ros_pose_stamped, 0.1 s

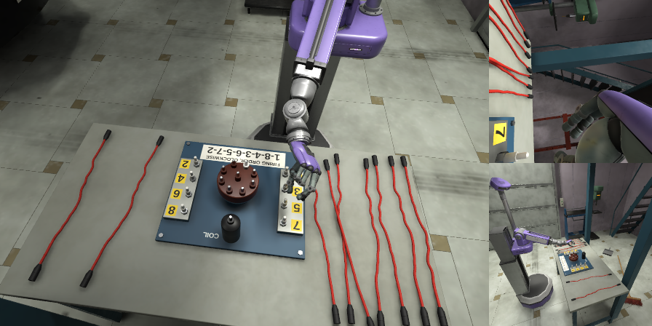R 714 -74 137, 72 -31 -62, 63 66 40, 27, tips 15 27 122, 23 68 123, 6 68 122, -9 31 78, -18 32 71. Base. Camera 1114 -183 823, -57 -5 -82, -12 99 2
pose: {position: {x: 0.7138, y: -0.0740, z: 0.1374}, orientation: {x: 0.411, y: 0.801, z: 0.028, w: 0.435}}
gripper: {position: 0.0266}
thumb: {thumb_x: 0.0151, thumb_y: 0.0267, thumb_z: 0.1222}
index: {index_x: 0.0235, index_y: 0.0684, index_z: 0.1227}
middle: {middle_x: 0.0060, middle_y: 0.0682, middle_z: 0.1224}
ring: {ring_x: -0.0085, ring_y: 0.0312, ring_z: 0.0784}
little: {little_x: -0.0184, little_y: 0.0322, little_z: 0.0707}
base: {forward: 0.0000, left: 0.0000, turn_left: 0.000}

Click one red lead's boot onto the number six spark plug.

pose: {position: {x: 0.6927, y: -0.0584, z: 0.1122}, orientation: {x: 0.341, y: 0.854, z: 0.036, w: 0.391}}
gripper: {position: 0.0270}
thumb: {thumb_x: 0.0149, thumb_y: 0.0269, thumb_z: 0.1224}
index: {index_x: 0.0234, index_y: 0.0686, index_z: 0.1229}
middle: {middle_x: 0.0059, middle_y: 0.0684, middle_z: 0.1230}
ring: {ring_x: -0.0087, ring_y: 0.0308, ring_z: 0.0781}
little: {little_x: -0.0177, little_y: 0.0324, little_z: 0.0709}
base: {forward: 0.0000, left: -0.0001, turn_left: 0.000}
